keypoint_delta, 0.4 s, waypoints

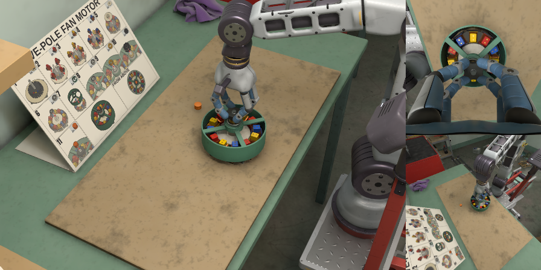R 64 882 993, 0 100 0, -88 0 47, 12, tips 19 -14 146, 18 14 145, -18 14 145, -18 -14 146. Base. Camera 1005, -1 70 72, 100 1 0

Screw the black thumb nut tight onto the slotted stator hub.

R500502500474500495526500505t500509496i501487495m501487495r501514494 B500500500
